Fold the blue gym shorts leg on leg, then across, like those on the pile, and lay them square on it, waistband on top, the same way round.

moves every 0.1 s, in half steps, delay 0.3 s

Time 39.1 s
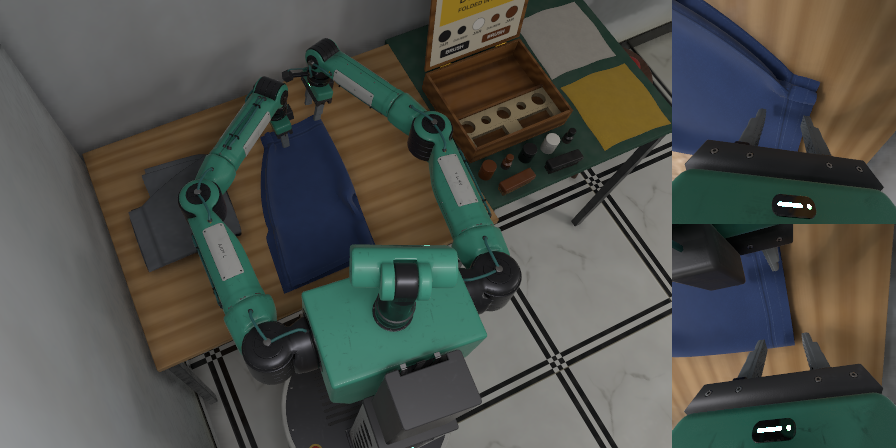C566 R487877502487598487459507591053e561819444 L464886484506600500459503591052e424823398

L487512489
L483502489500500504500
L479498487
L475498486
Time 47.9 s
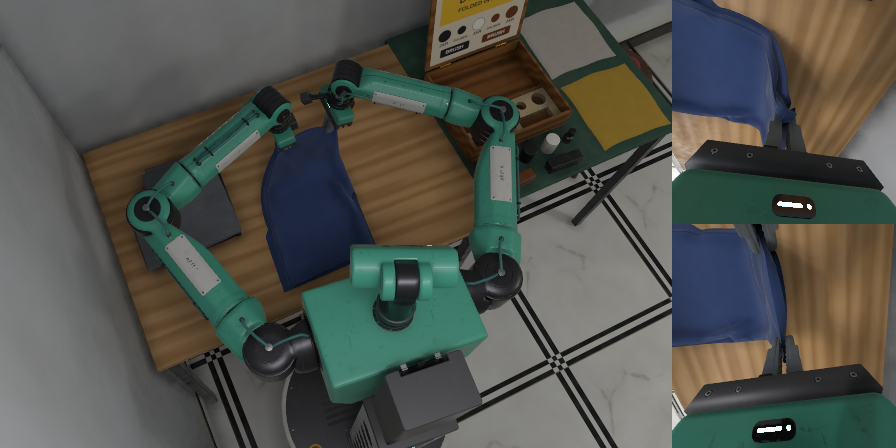C566 R498851470480598500459492591007e598806446 L469852457508599512459492591007e401807383

hold
R502498498
hold
B498500500
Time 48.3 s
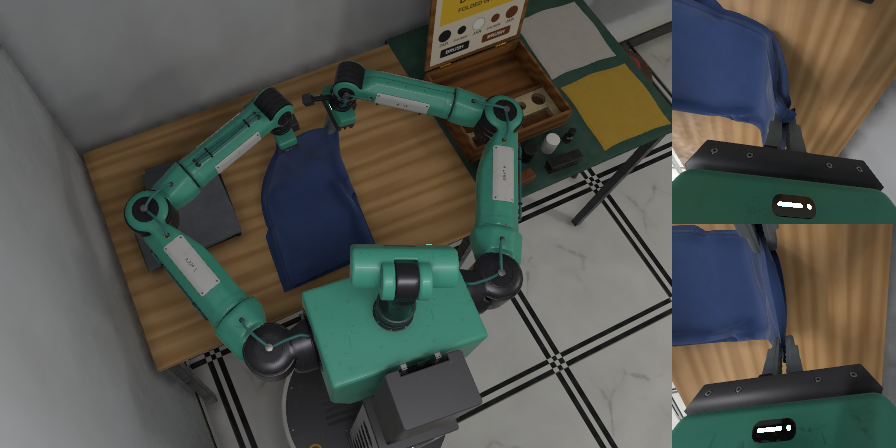C566 R499850469480598501459491591007e600805446 L470851456508599512459492591007e401806383

B489499500
B477497500
L501494490502500502500 B471496500
L503492490 B478498500
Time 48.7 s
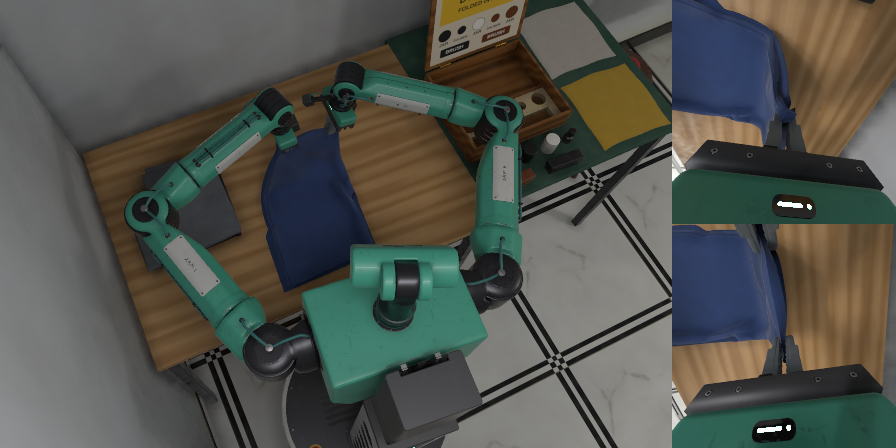C566 R499850468480598500459491591007e600805446 L470851456508599512459492591007e401806382

hold
B498500500
hold
B498499500
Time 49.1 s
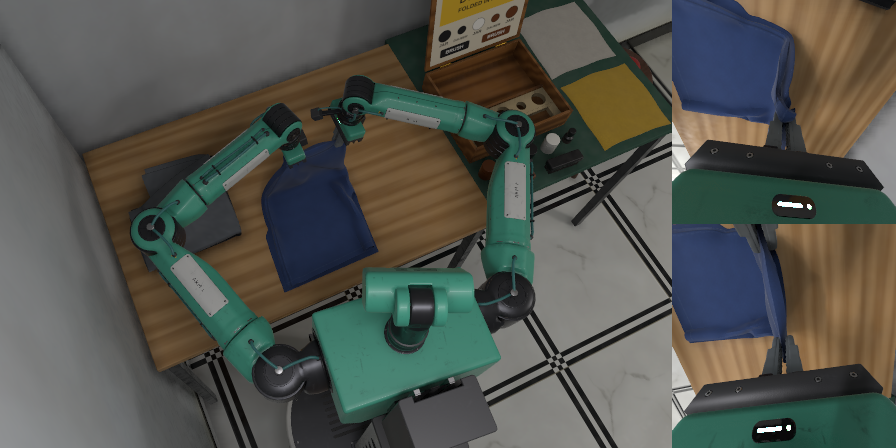C566 R504849457480598501459490591007e604805437 L475849444507599514460490591007e405806373

L503490490 B496499500
B495500500
B495500500
B494499500
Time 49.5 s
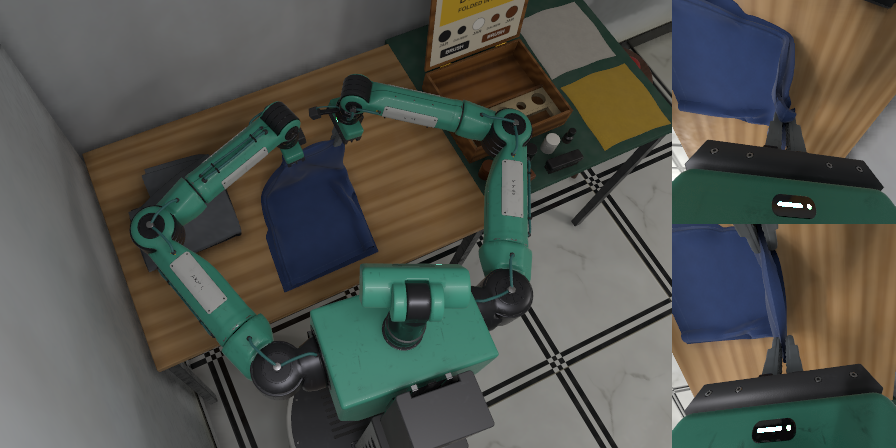C566 R504851459480598500459492591007e604805436 L474851446508599513459491591007e405806373

B493499500
B493499500
B492499500
B491499500
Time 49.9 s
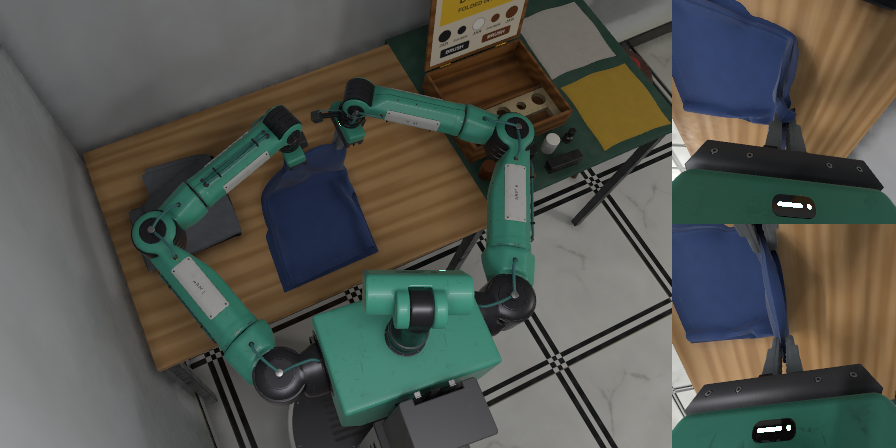C566 R504850456480598500459491591007e605805434 L475851443508599513459491591007e406806370

B491499500
B491499500
B490499500
B489499500
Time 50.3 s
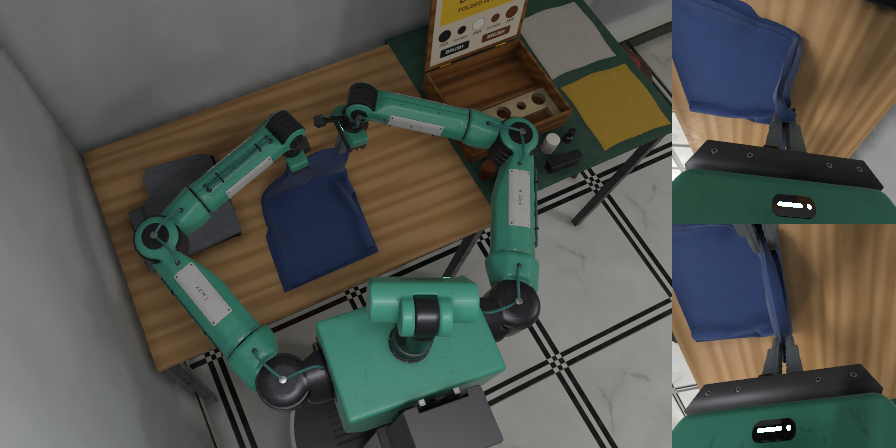C566 R506850453480598500459491591007e607805431 L477850440508599513459491591007e408806367

B489499500
B490499500
B490499500
B489499500
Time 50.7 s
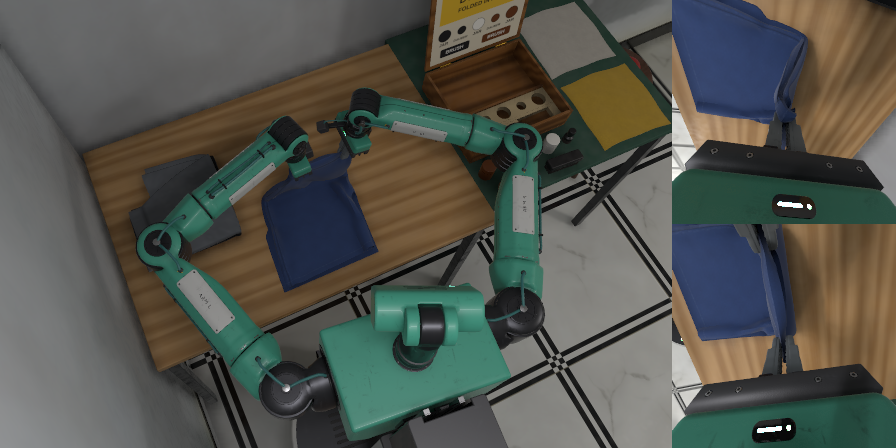C566 R508850449480598500459491591007e609805427 L479850436508599513459491591007e409806363

B489499500
B490499501
B490499501
B490498500
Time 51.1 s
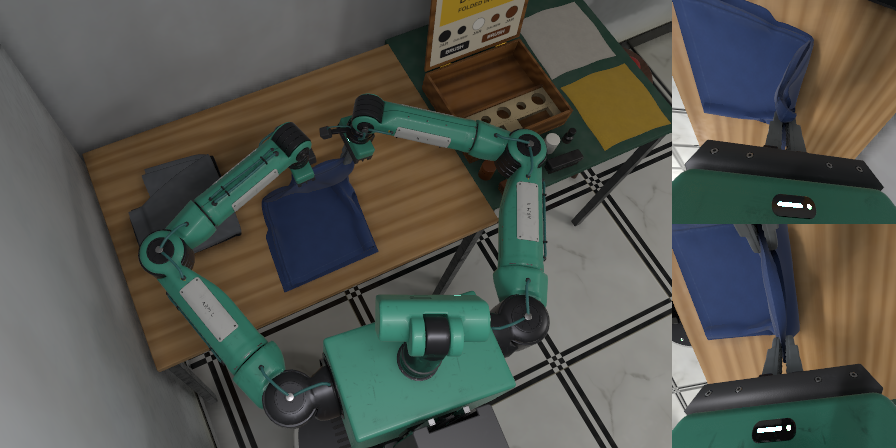C566 R510850445480598500459491591007e610805422 L481851432508599513459491591007e411806359

B491499500
B491499500
B492499500
B492499500
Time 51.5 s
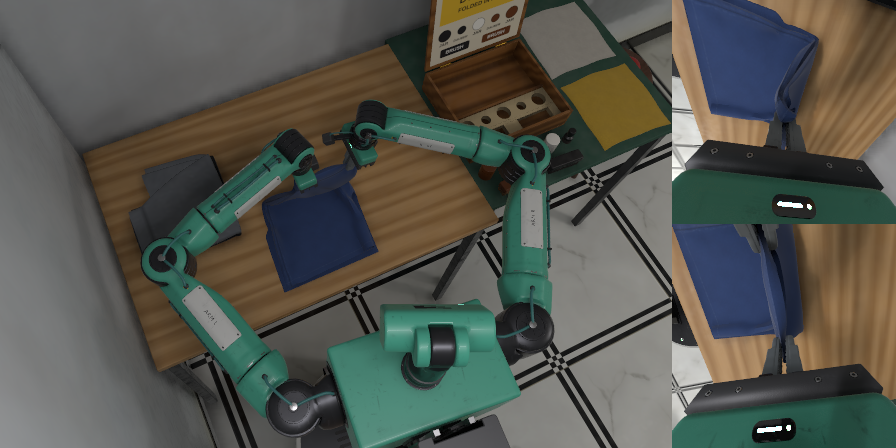C566 R512850440480598500459491591007e612805418 L482850428508599513459491591007e413806355

B493499500
B494499500
B495500500
B495500500
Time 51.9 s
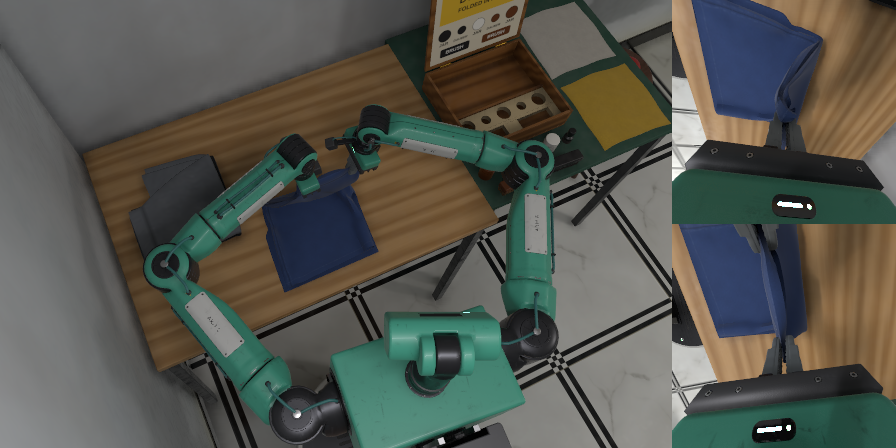C566 R513850437480598500459491591007e614805415 L484851424508599513459491591007e414806351

B496499500
hold
B499500500
hold
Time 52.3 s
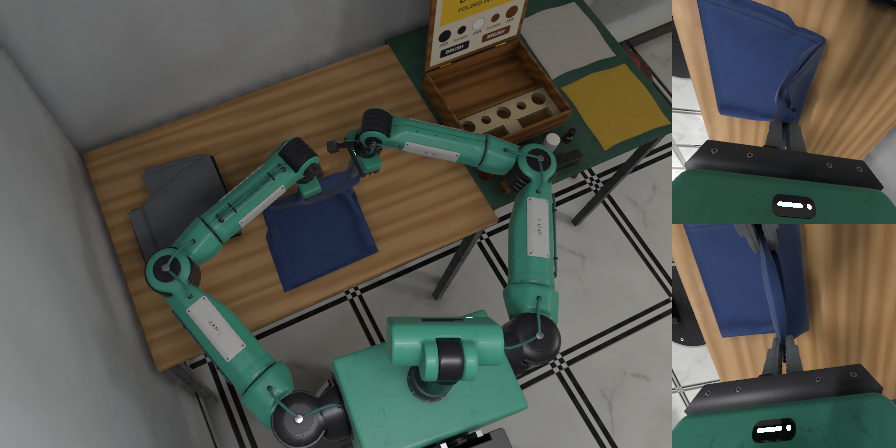C566 R514850435480598500459491591007e615805413 L485851422508599513459491591007e415806349

hold
hold
hold
R502498498 L500498498500500500500
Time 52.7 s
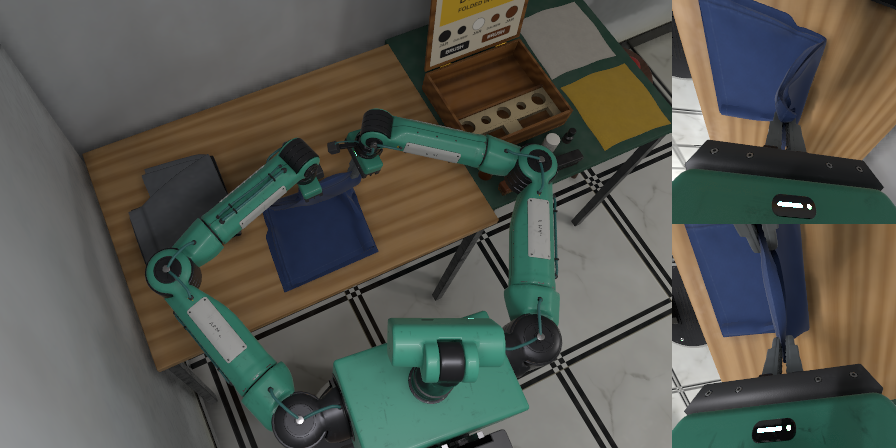C566 R514850435480598500459491591007e615805412 L485851422508599513459491591007e416806348

hold
hold
hold
hold
hold
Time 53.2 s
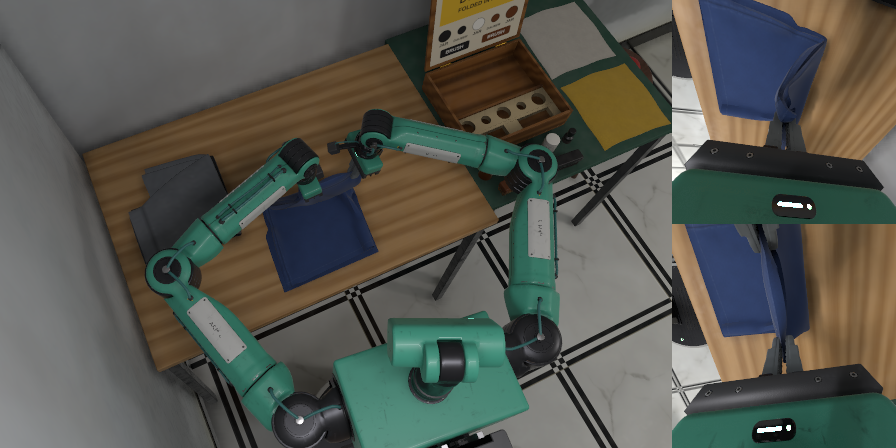C566 R514850435480598500459491591007e615805412 L485850422508599513459491591007e416806348

hold
hold
hold
hold
L500498498500500500500
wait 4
R505498488502500502500 L505500488502500502500
R509498477504500502500 L509500477504500504500
R514500473506500502500 L512500471506500504500
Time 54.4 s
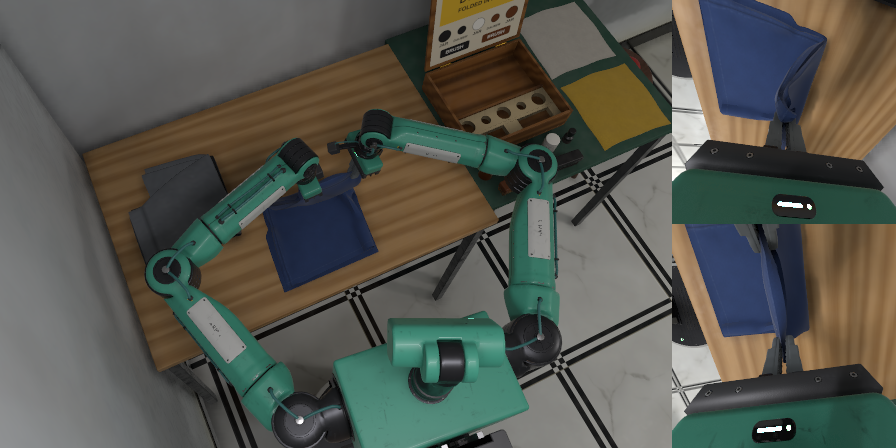C566 R514850435480598500459491591007e615805412 L485850422508599513459491591007e416806348

R516502469508500502500 L514500467506498504500
R516504465508500503500 L516504465508498503500
R518506463508500503500 L516506461510500505500
R519510459510502503500 L517510457510500505500
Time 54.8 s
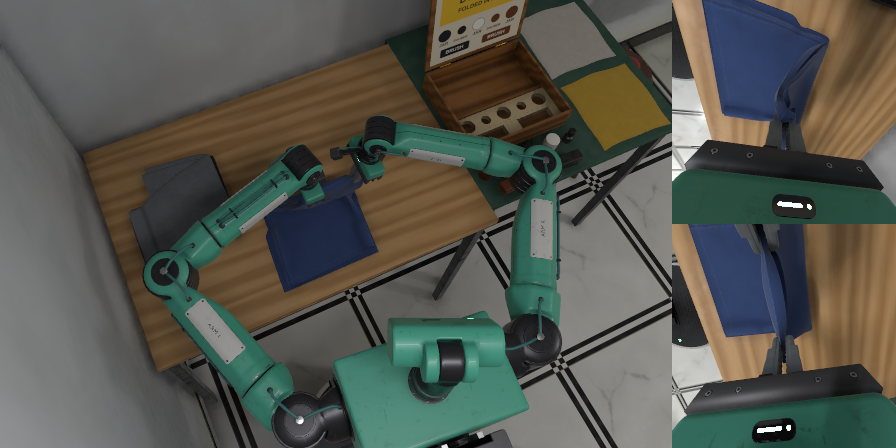C566 R516850431479598503459488590007e618806412 L487851418507598516460488591007e414806347

R521512457512502505500 L519512455510500505500
R521514455512500505500 L519514455510500505500
R521518455512500503500 L519516455510500507500e496496496
R521522455514500505500 L519520455515498509500
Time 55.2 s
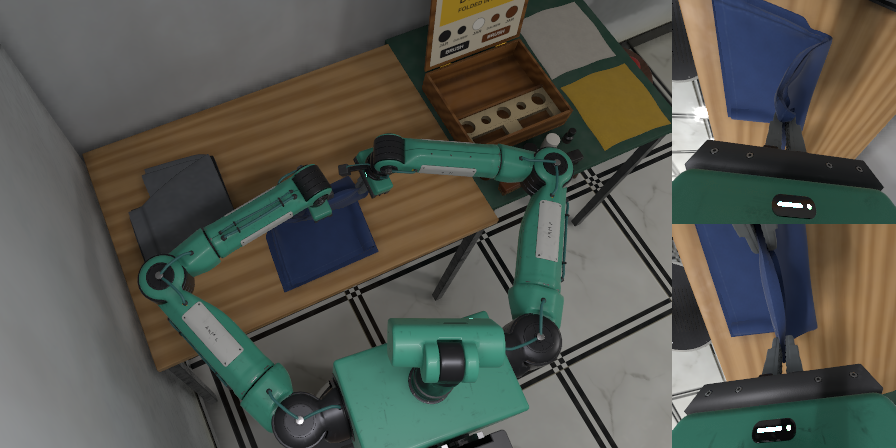C566 R519852423476597510460481589007e625806411 L490852410504597523460480589007e412806345

R521526457516500507500 L519524455517498509500
R521532457519500509500 L519532455519500509500
R519538459518500507500 L517538459519500509500
R518542461518500507500 L516542461519500509500
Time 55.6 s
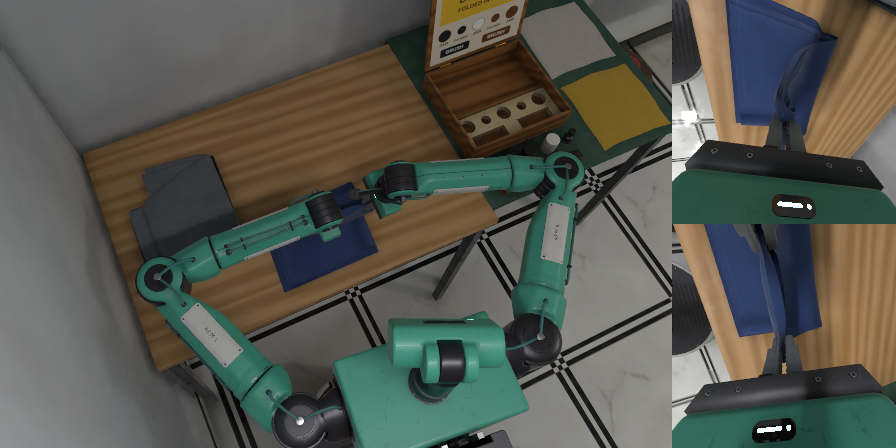C566 R524856414472594520461470587007e632808409 L495856401499595532461470587007e411806344

R518546465520500507500 L516544463519500509500
R516546465518500507500e510530495 L516544465519500509500
R516546467518500507500 L514546465517500509500
R514544471516502507500 L510544469517498509500
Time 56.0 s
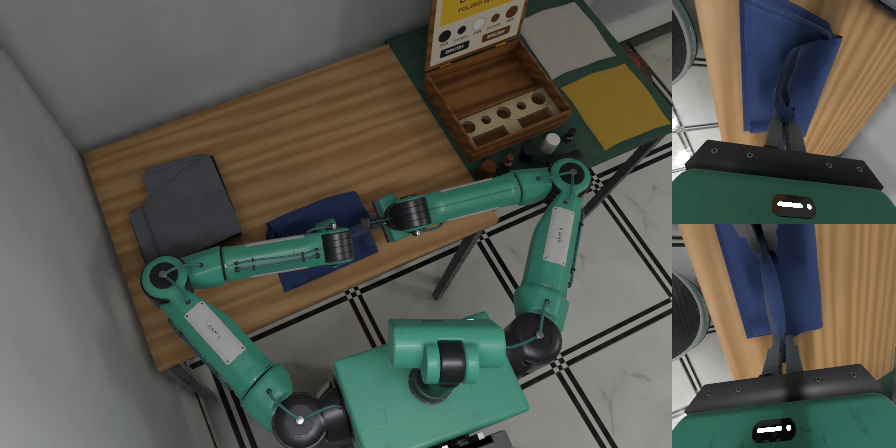C566 R528864405466588532463456582007e637813407 L499864392493589545463456582007e412809346

R512546473516502507500 L510544473517498509500
R511542477514500505500 L509540477514500507500
R509540481512500505500 L507538480512500505500
R507534484510500503500 L505534482510500505500e521524513
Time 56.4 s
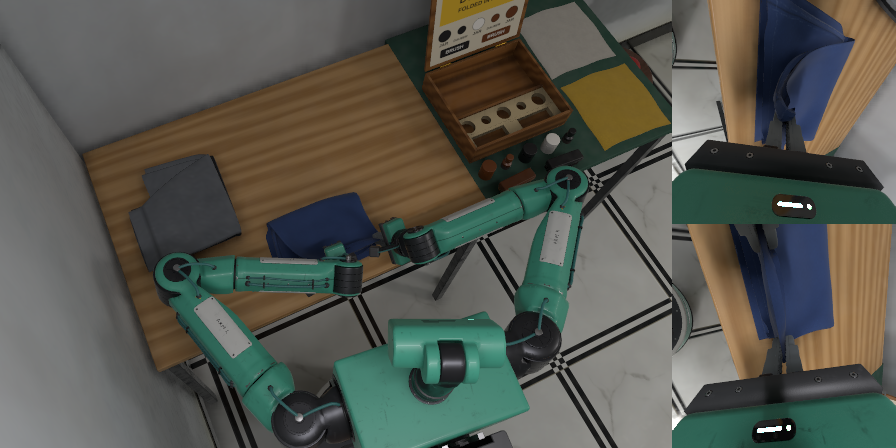C566 R531874398461581544466443575007e639821406 L502874385488582557466443575006e417816350

R507528486510500503500 L505528486508498505500
R505516492 L502516492
L500504496
R500500498
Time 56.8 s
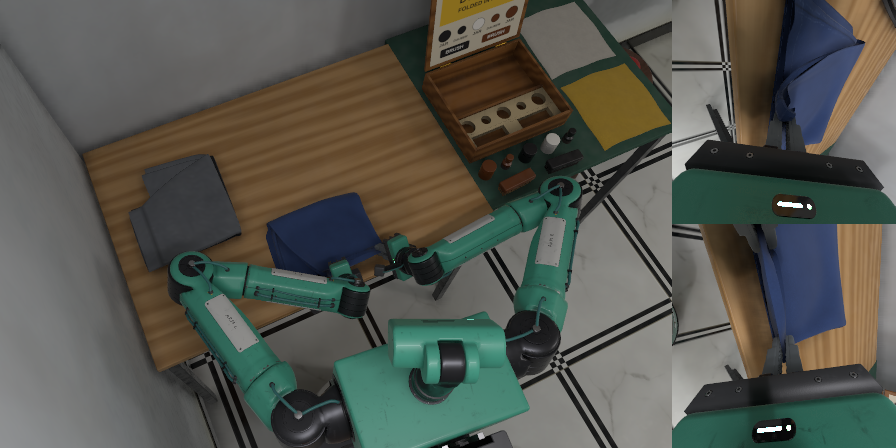C566 R533883394458575551469435569007e639830405 L504883381485575564469435569006e422823353

hold
hold
R502500500498500498506 L500500498498500500503
R502500498494500496511 L500500496494500498511
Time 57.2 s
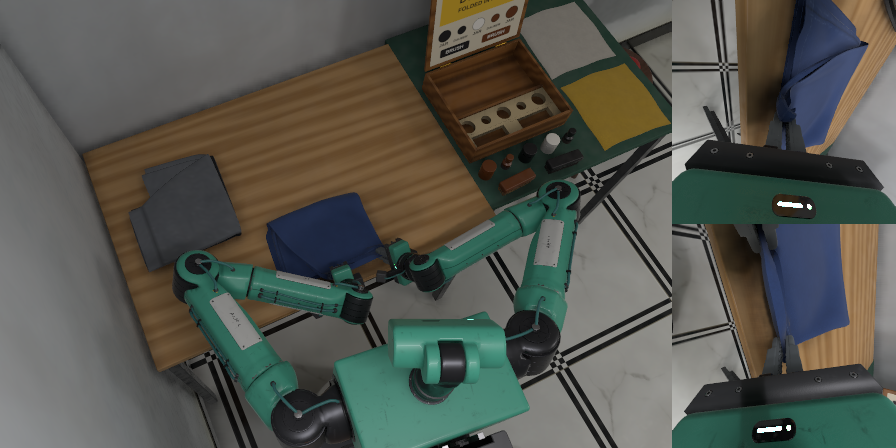C566 R533885393457573553470433568007e640833404 L504885380484574566469433568006e423825354

R502500496494500496500 L500500496492500497500
R500500494492500497508 L500500496492500497509
R500500494490500495500e496482506 L502500494492500497500
R502500492490500495509 L503500492490500495508
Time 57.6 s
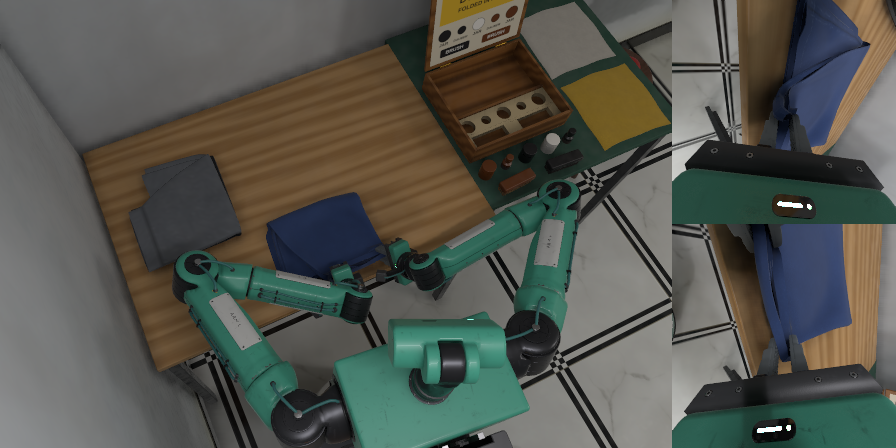C566 R534885393457575551469435569018e640832404 L504885380484575564469435569017e423825354

R503500490490502495500 L503500490490500495500
R505500488488502495507 L505500488488500495507
R505498488488500495500 L505498486488500495500
R505498488490500495500 L505498486490500495500
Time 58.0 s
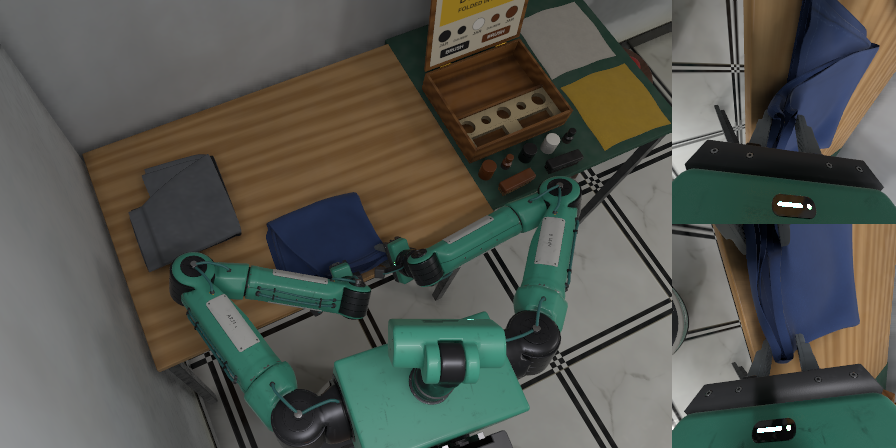C566 R534886392460579546467441573035e639830405 L505886379487580558467441573035e421825352

R503498492494500496500 L503498490494500496500
hold
R500498498
hold
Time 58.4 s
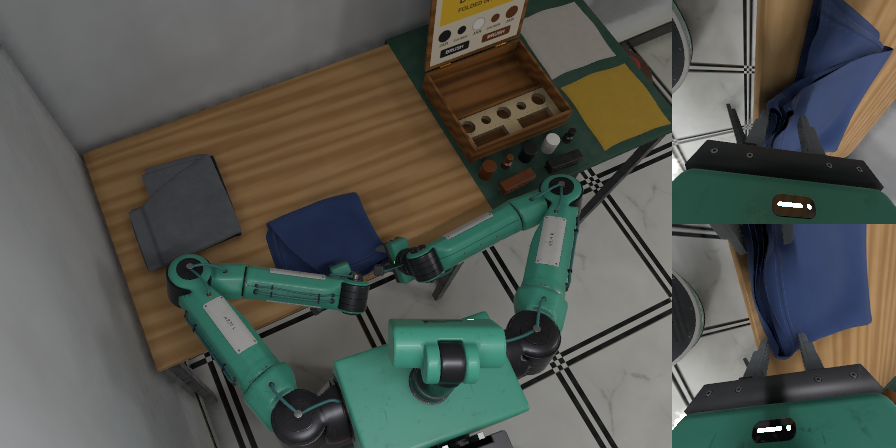C566 R535886390464585539465449578042e639828405 L506886377490585551465449578042e420825351

hold
hold
R500500498 L500500500
R498500500 L498500500
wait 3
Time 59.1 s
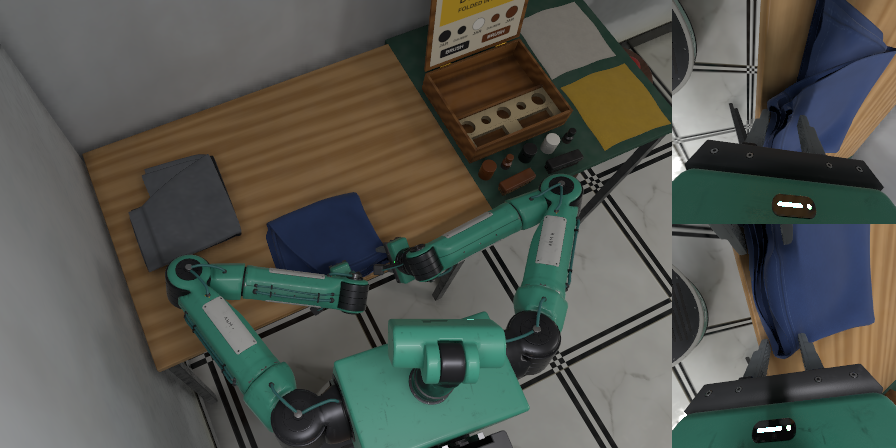C566 R535886389464585538465450579042e639828405 L506886376490586550464450579042e420825351

R503500490494500498500 L503500490494500498500
R507502482490500495500 L507502482490500495500
R509502479488500495500 L509504479488500495500
R509502477488500495500 L509504477488500495500
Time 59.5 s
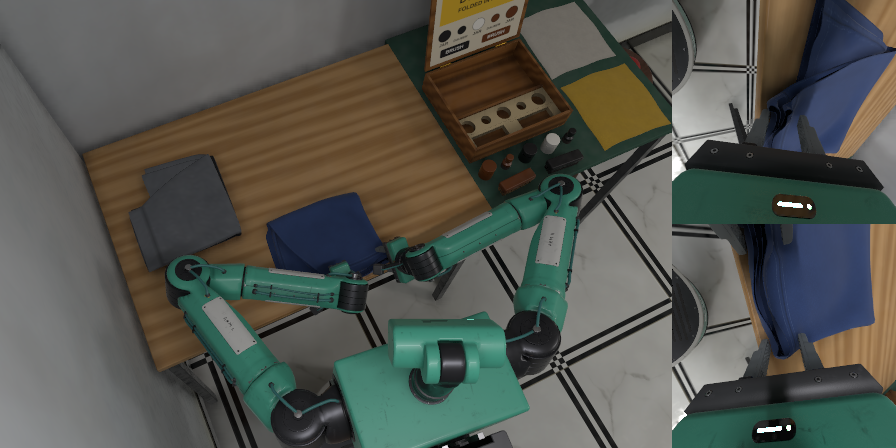C566 R535886389464585538465450579042e639828405 L506886376490586550464450579042e419825351

R509502477486500493500 L511502477486500493500
R509502475486500493500 L511500477486500493500
R510500475486500493500 L510500475486500493500e498496498
R512500473484500493500 L510498473484500493500e496500496
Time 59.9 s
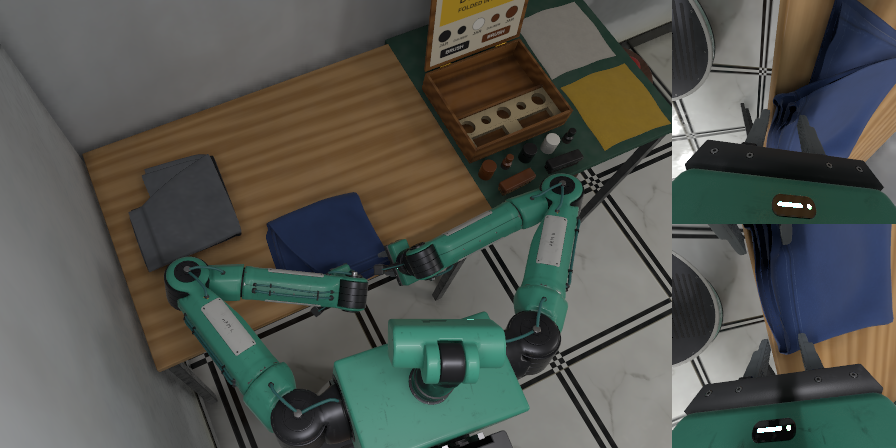C566 R537887385468590529463460584042e639827405 L508887372494591541462460583042e419826351

R510498475484500493500 L510496473484500493500e494504494
R509494479484500493503 L509496477486500493504e490504493
R505490486486500493500 L505492486486502493500e492494493
R502484492490500495507 L502484492488502495503e485494491
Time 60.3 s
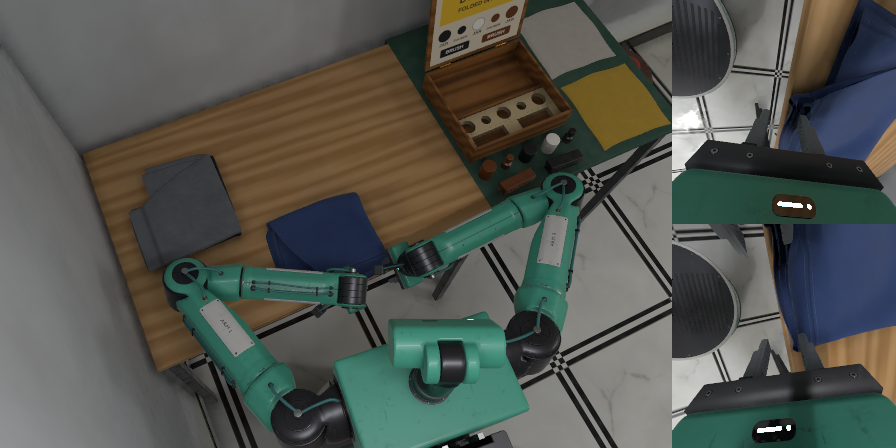C566 R539887380473595518461472588042e639827405 L510887367499595530460472587042e418826350

R498476496490498497500 L496476496490500495500e485488489
R496468500490500497503 L492468498492498497503
R496460502492500497500e494468504 L490460501492500497500
R494456504492500495503 L488456501492500497503
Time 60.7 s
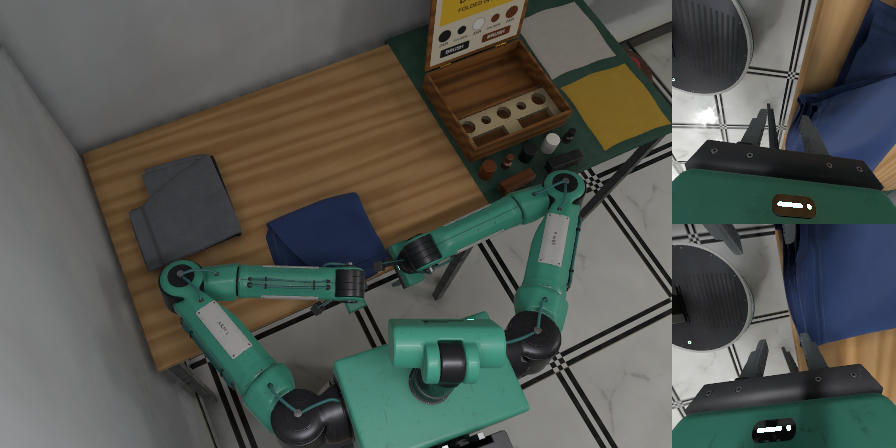C566 R540885377477597509460483590049e639824406 L511885364504598520460483590048e417826349

R493452508492500497500 L484454505492500497500
R493454510494500496500 L484456507494500496500
R494472506496500498500 L490472505496500498500
R498490502
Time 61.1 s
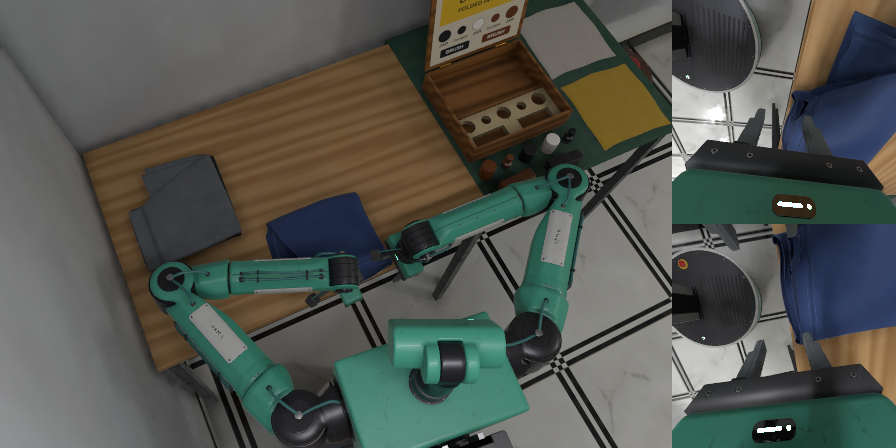C566 R539876379480598502459490591055e638818407 L508876365507599514459490591054e413821346

L502498498
L502498498
L500498500
R504500500498504496500 L498500506498504500500
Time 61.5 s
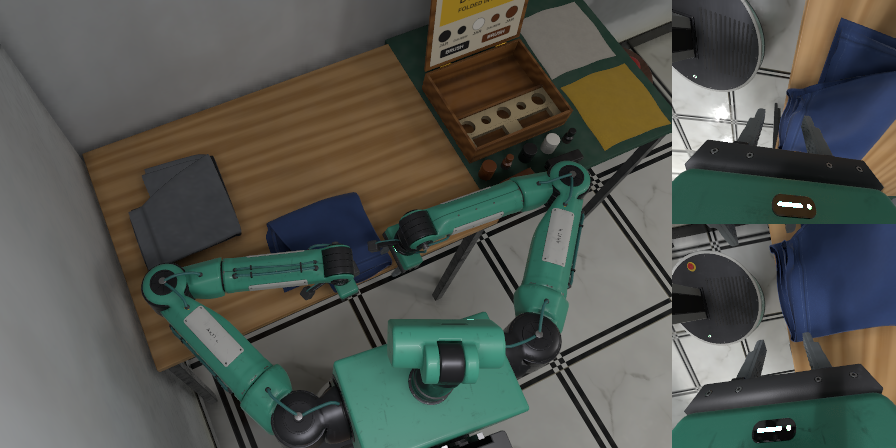C566 R538871380481598499459493591055e637815407 L507871366508599511459493591054e411818344

R512502505496508494497 L499500514494510500497
R519502509494512492500 L497502524490514503500
R523502511491516491500 L498502530488516503496
R525502512489518489500 L496502534486518503500
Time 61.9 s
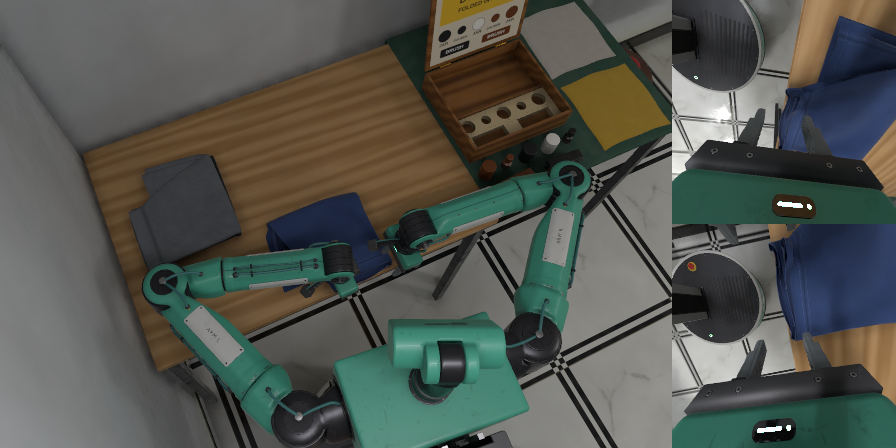C566 R539871381483599498461495592055e637815407 L507871367508599510461494592054e411818344

R527502512489518487495 L494502536486518503500
R527502512489520487500 L494502538486520503500
R527500512489520487500 L494502538486520503496
R525500510491518489500 L496500534488518503500
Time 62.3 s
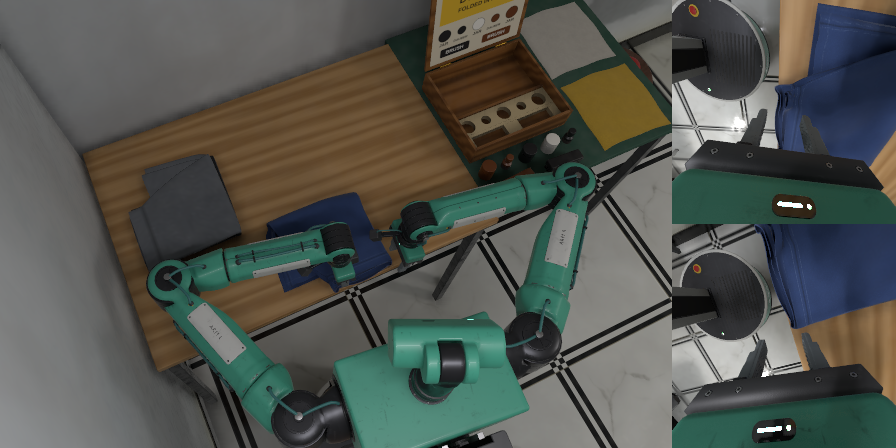C566 R544872383490599493472504596047e640815406 L506872374506600499473503596049e413818346

R523502509491516489497 L496500532488518505500
R518502507493512490500 L498500526490514503500
R514500505496510492500 L497500518492510502500e513494511
R508498502498506496500 L497500508
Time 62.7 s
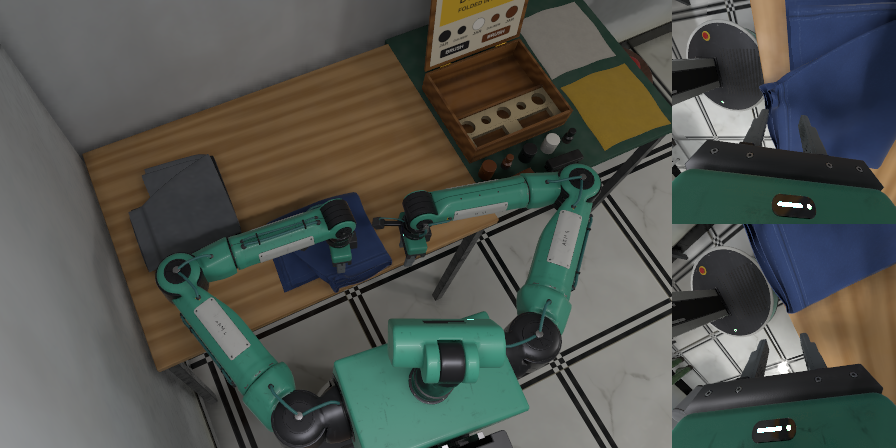C566 R550873386498599486487513598044e643815405 L505873383503599488487513598045e418818350

L498498502500502500500
L500500498
hold
hold
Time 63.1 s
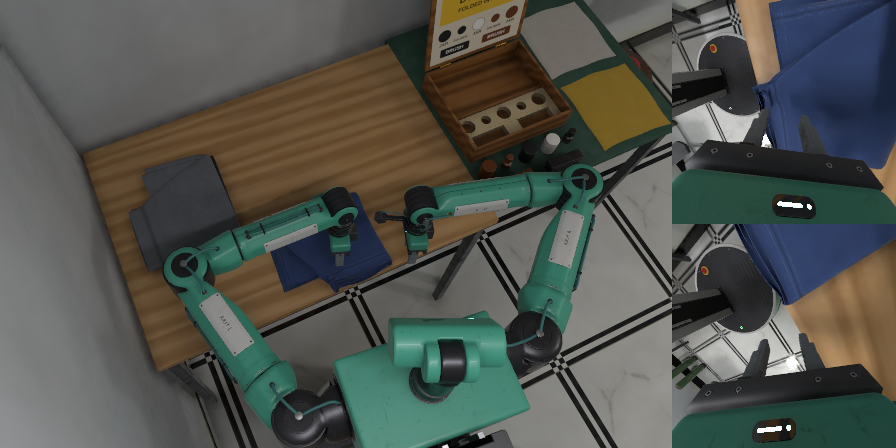C566 R552873388501599483494517598044e644814404 L504873386501598482493518598045e421817353

B506497506
B517493517
B528488529
B538484539
B547481547
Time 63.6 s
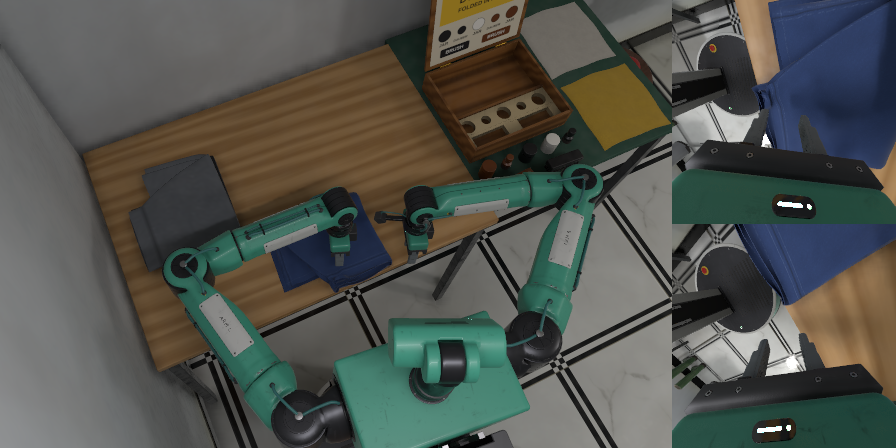C566 R552873388501599483493517598044e643814406 L504873386501598483493517598045e421817353

B551480551
B553479554
B553479554
B549481550
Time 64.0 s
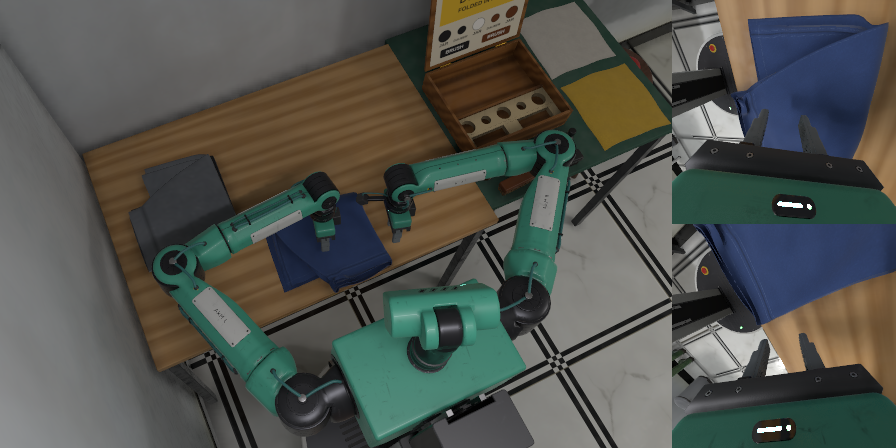C566 R540873405503599483482517597044e629814433 L493873399503598483482518597045e414817356

B543483544
B534486535
B523490525
R502496496500500500500 B511495512
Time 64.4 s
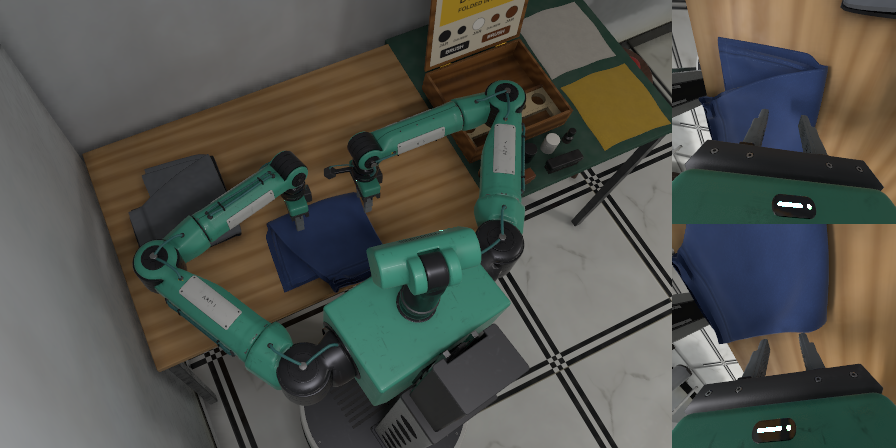C566 R521873427506599484467517593044e604814468 L475873413506598483467518593045e404817357

hold
hold
hold
hold
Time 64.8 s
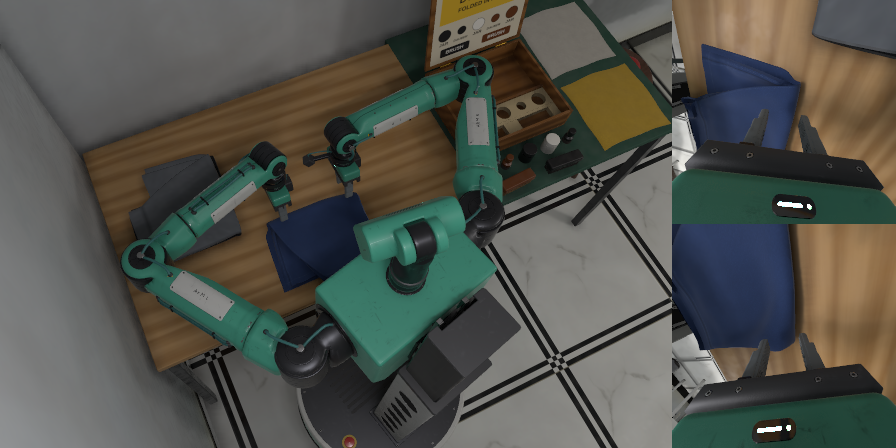C566 R510873436507598484460518590044e590814483 L465873418507598484459518590045e399817358

hold
hold
R502498496
hold
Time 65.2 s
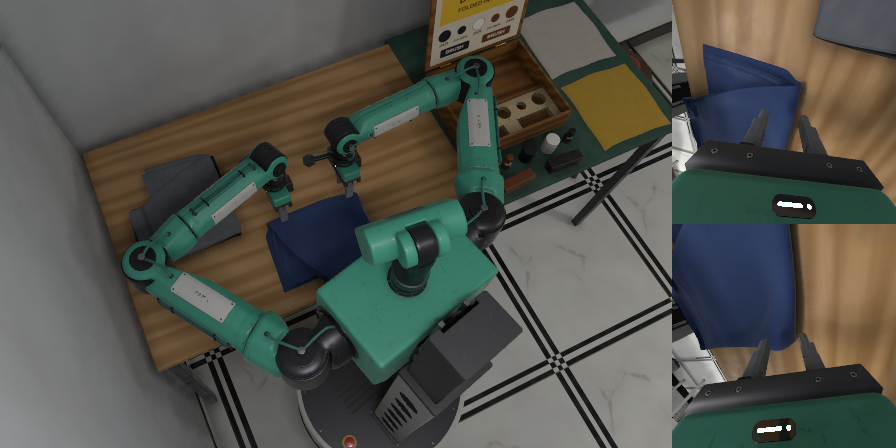C566 R510873436507598484460517590044e590814483 L465873418507598484460518590045e399817358

hold
R498506500 L498508500
R496514502 L496520500500500500497
R496520502502500500500 L496528502502500500500
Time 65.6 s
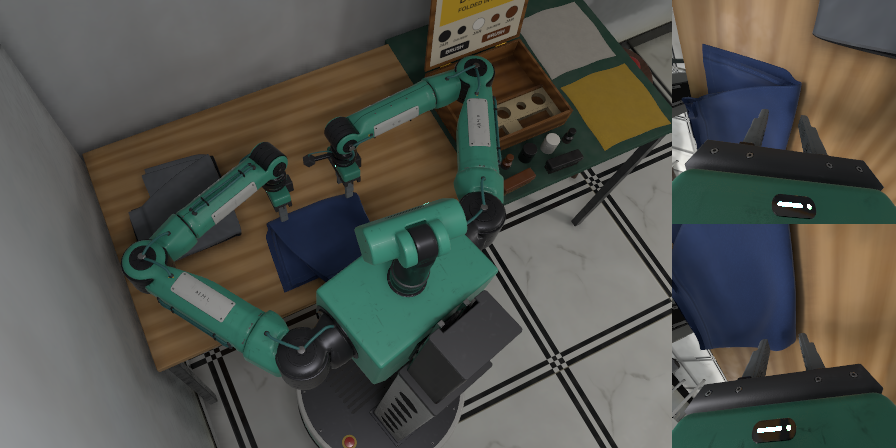C566 R510873436507598484460517590044e590814483 L466873418507598484460518590045e399817358

R496524504 L496530502
R496528504 L494532502502500502500
R496530502502500502500 L494536502
R496532500 L498534502
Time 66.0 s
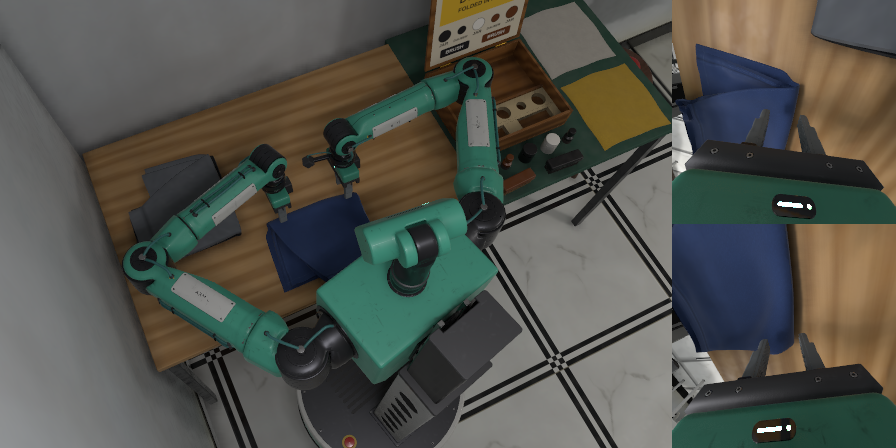C566 R510876436507599484460517590044e590816483 L465877418507598484460517590042e399819357

R498530500 L500530500502500500500
R500530500 L500526498
R500528498 L500524498
R500524498 L500518498
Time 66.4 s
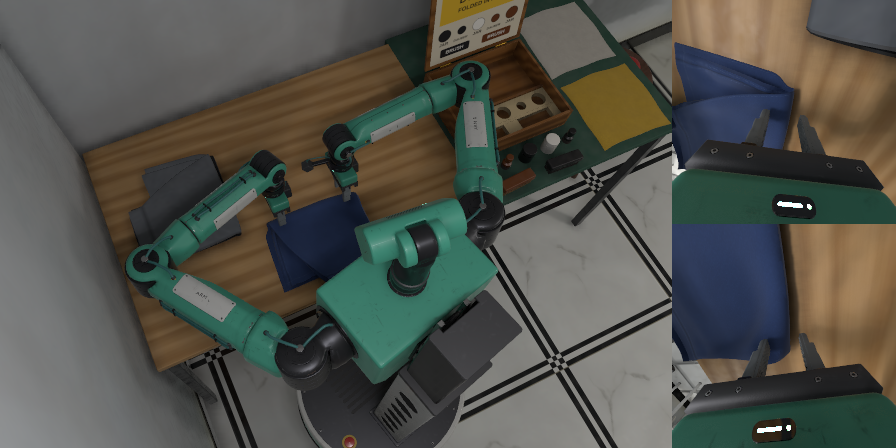C566 R509883437506599485460516590044e589819483 L464885419506599485460516590042e399824357

R502522498 L500514498
R502516498 L500510498
R500512498 L502508498
R500510498
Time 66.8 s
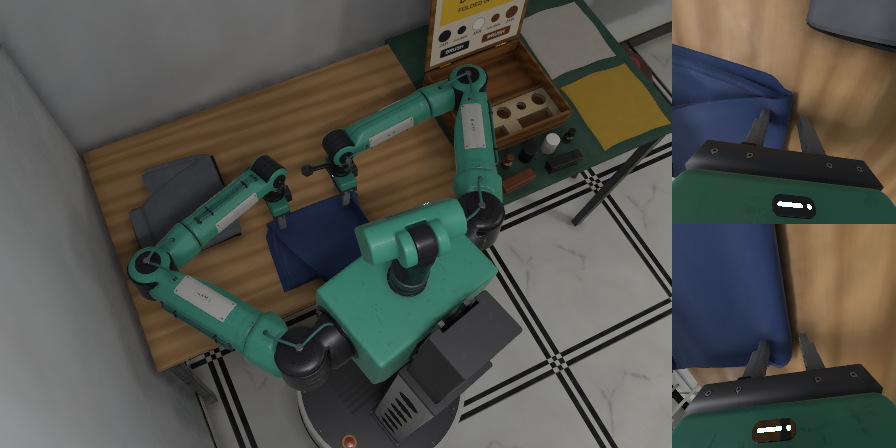C566 R509889438506599485460516590044e589823483 L464890419507599486460516590042e400827357

L500504500
L500502500
R502506500502500500500
R502506500502500500493 L500502498502500500495
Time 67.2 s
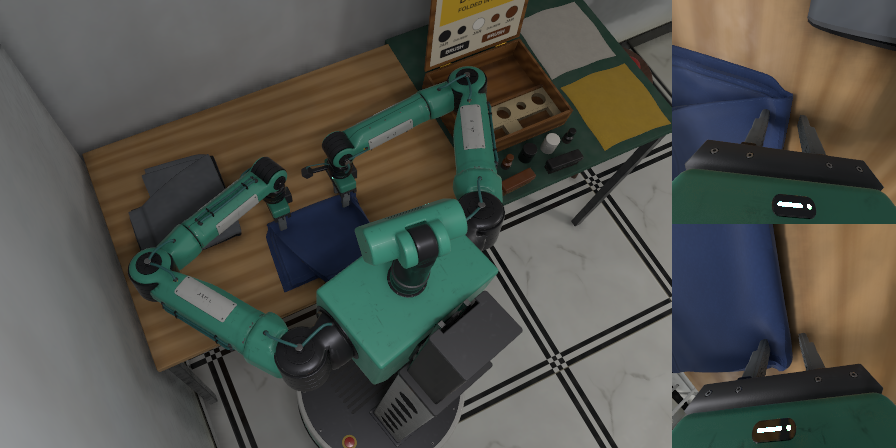C566 R509891437506599485460516590044e589824482 L464892419507599486460516590042e400828357

R502506496
R504506496502500502494 L502502496500500502494
R504504496 L502502494
R502504496502500500494 L502502494500500500495
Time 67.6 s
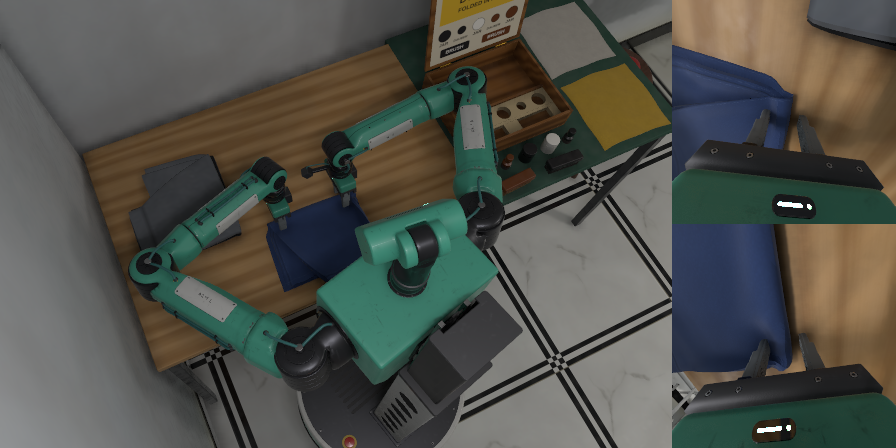C566 R509891437507599485460517590038e589824482 L464892419507599486460516590038e400828357

R504506496 L502502494
R504506496502500500494 L502504494502500500494
R504506494 L502504494
R504508494502500500494 L502504494500500500494
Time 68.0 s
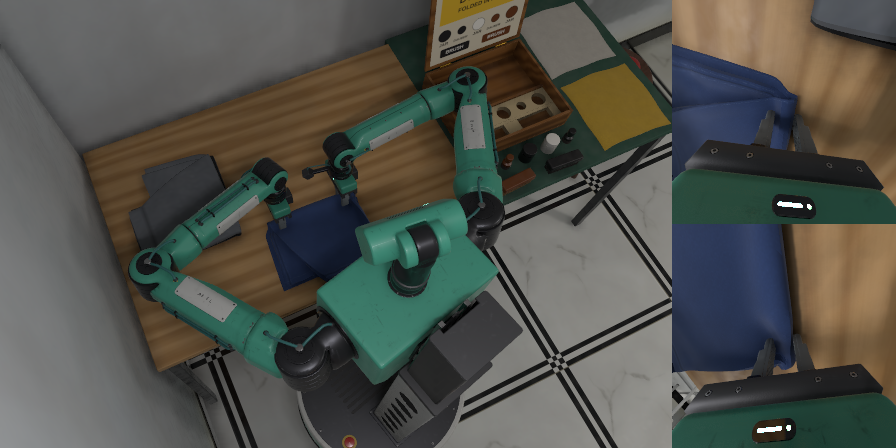C566 R509891436507599485460516590027e589824482 L464892418506599485460516590027e400828357

R504508494 L503504492
R504508494500500500492 L503504492500500500493
R506508494 L503504492
R505510492500500500493 L503506492500500500493e498496498
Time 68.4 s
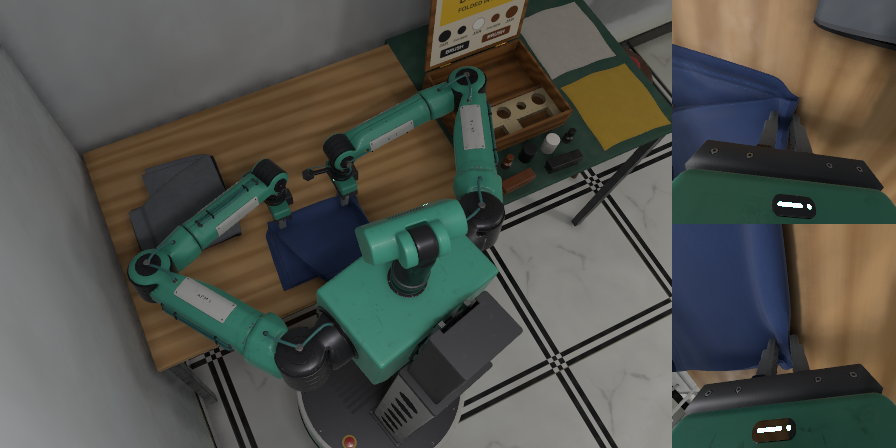C566 R509891436507599486460516590018e589824482 L465892418507599486460516590018e399828356

R507510490 L503506490
R507510490500500500494 L503506488498500502493
R505510492500500500494 L503506490498500500493
R506512494500500500494 L502506494500500500494
